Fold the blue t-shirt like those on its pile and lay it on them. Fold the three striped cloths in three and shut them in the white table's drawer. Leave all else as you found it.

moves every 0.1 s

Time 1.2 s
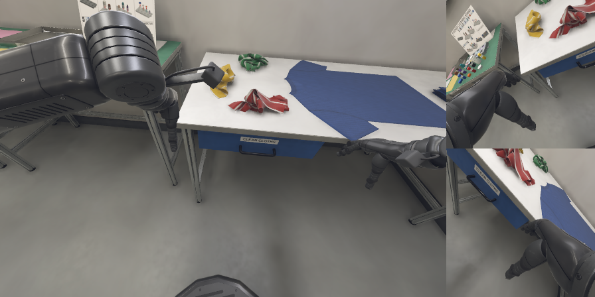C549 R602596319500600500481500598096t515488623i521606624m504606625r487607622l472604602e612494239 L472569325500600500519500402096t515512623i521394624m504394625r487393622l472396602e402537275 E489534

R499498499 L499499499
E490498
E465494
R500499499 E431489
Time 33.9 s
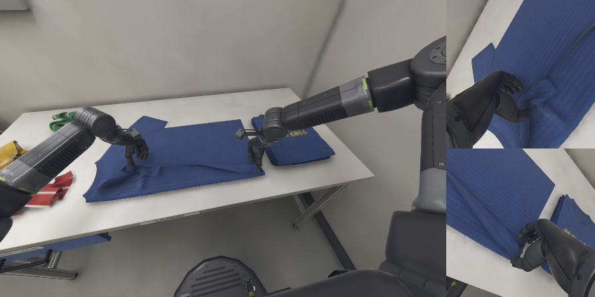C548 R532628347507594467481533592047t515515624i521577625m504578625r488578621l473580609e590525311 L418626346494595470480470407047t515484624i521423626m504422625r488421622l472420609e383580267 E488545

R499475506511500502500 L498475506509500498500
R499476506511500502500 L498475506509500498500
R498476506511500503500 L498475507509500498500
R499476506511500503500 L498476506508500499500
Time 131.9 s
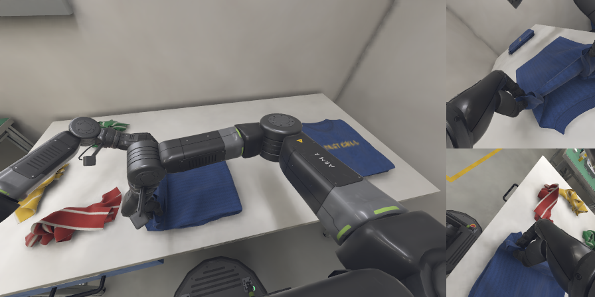C548 R450622292528596506406528480002t515530624i521547625m505547625r487547622l472549609e533569320 L437621343528596507407529475001t515467624i521451625m504450626r488453622l473451610e381580263 E488545

R491515496502500496500 L491515497502500496500e498507493
R492514496501501496500 L492514497502500495500
R493513497501500495500 L493513497501500495500
R494512497501500495500 L495512497501500495500
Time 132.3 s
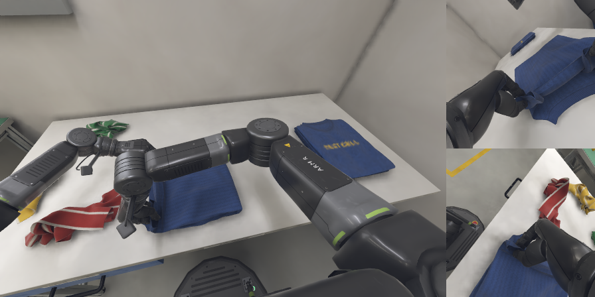C548 R447628291535594507409535481001t515531624i521547625m505547625r487547622l472549609e526571318 L434628342534594509410535476001t515466624i521451625m504450626r488453622l473451610e380584260 E488545

R496512497501500495500e485508492 L496512497502500495500
R497509498501500496500e488511492 L497510498502500496500
R498506498501500497500e491510493 L498507498501500497500
R499503499501500498500e493506495 L500503499500500498500
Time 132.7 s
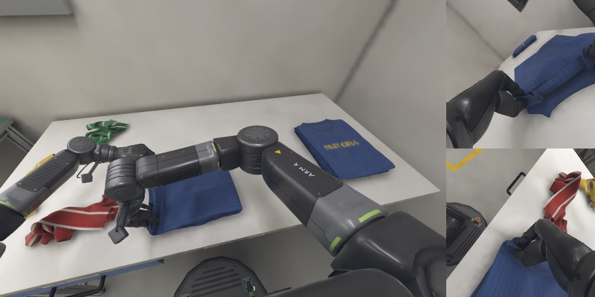C548 R445632290541591508411542481001t515530624i521547625m505546625r487547622l472549609e521575315 L432632341540591511412542477001t515466624i521451625m504450626r488453622l473451610e381587258 E488545

hold
hold
hold
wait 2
R503499500 L502498499
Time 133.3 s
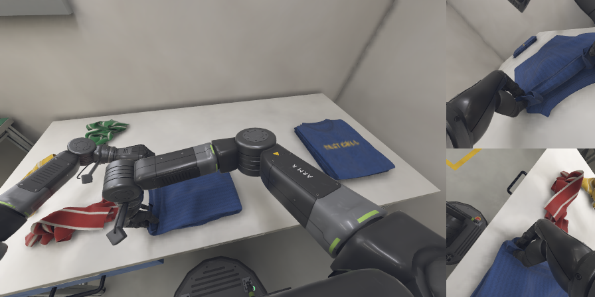C548 R445633290542591509411542481001t515530624i521547625m505546625r487547622l472549609e520575314 L432633341541591511413542476001t515466624i521450625m504450626r488453622l473451610e382588258 E488545

hold
hold
hold
R497499499500500499500 L497499499500500499500
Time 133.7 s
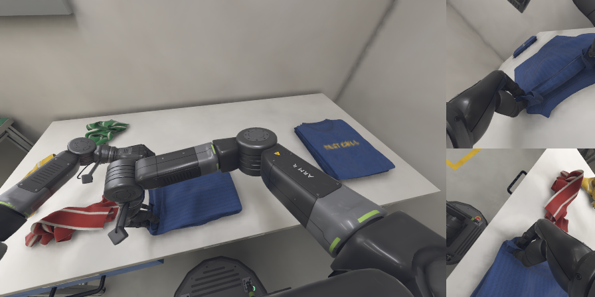C548 R445633290541591509411542481001t515530624i521547625m505546625r487547622l472549609e521575315 L433632341541591511412542476001t515466624i521450625m504450626r488453622l473451610e382588258 E488545

R494499498500500498500 L494499499501500498500
R492499497501500498500 L492499498501500498500
R493499498501500498500 L493499498501500498500
L496499498
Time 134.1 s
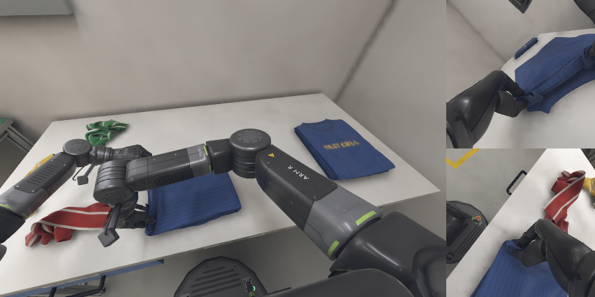C548 R442633290544589510413545481001t515530624i521547625m505546625r487547622l472549609e516575312 L429632341544589512414545477001t515466624i521450625m504450627r488453622l473451610e381588257 E488545

R500499499
hold
hold
Rt504536484i498481490l500501500 Lt505465484m501513493
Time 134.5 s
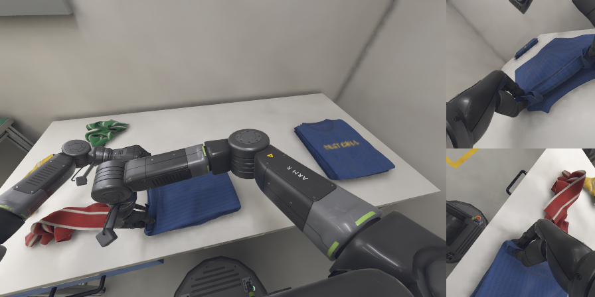C548 R442633290544589510413545481001t515530624i521547625m505546625r487547622l472549609e516575312 L429633340544589512414546477001t515466624i521450625m504450627r488453622l473451610e381588257 E488545

Rt503526490i499492496m500500498r500507501l498507501 Lt503476490i499510495m500504496r499493501l498494501
Rt500504499i501513502m499514501r499521502l498520502 Lt501499499i500487502m500488500r499479502l497480501
Rt500486501i501528501m499525501r498530501l500526501 Lt500517501i500477501m501475499r499470501l499473500
Rt499480501i500524500m500527500r501519499 Lt500522501i499474499m501477499r501481499l502478499
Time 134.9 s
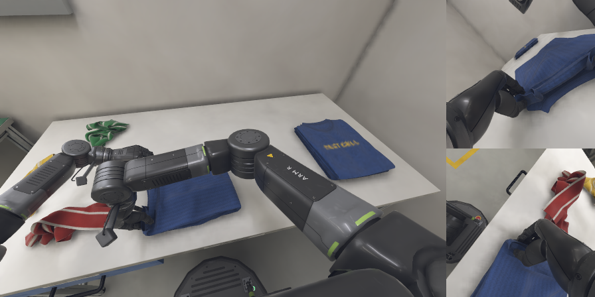C548 R442633290544589510413545481015t515531624i521561626m504561626r486567624l470568611e516575312 L429633340544589512414546477015t515468624i521439627m504437626r487433624l470432611e381588257 E488545

Rt500483500i500518498m500517499r502507498l502508499 Lt500517501m501484499
Rt500494499i500507499r501504498l501506498 Lt500506500i500493499m500494500r501496499l501495499
Rm500502500
Rt500501501r500503500
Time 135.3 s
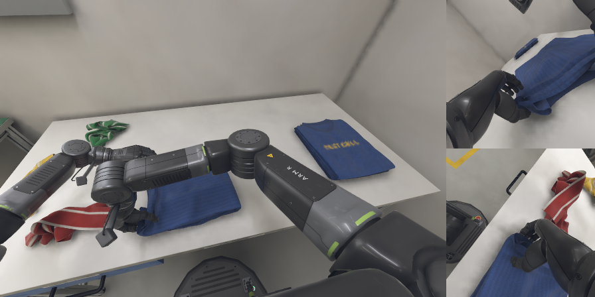C548 R442633290544589510413545481048t515515624i521578625m504578625r487578621l472579609e516575312 L429633340544589512414546477048t515485625i521422625m504422626r488422622l472420609e381588257 E488545

Rt500501501
hold
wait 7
R499498499500500501500 L499498499499500501500
R496496499500500502500 L496496499499500502500
